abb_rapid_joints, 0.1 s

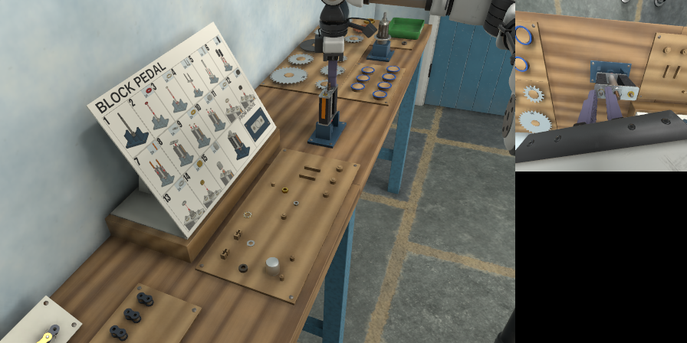R joints 85 95 -87 90 94 -94 167, 668 -355 142, 0 0 -100, -32 95 0, 16. Torso joints 686. Camera 354 624 643, 39 -69 -61, -89 -45 -7
MoveAbsJ [84.8,94.6,-86.6,89.9,94.5,-93.6,167.0], vmax, fine, tool0;
g_MoveTo 16.2;
Set_torso [686.5];

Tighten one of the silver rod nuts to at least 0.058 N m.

MoveAbsJ [84.8,94.1,-85.9,90.0,94.0,-94.2,156.1], vmax, fine, tool0;
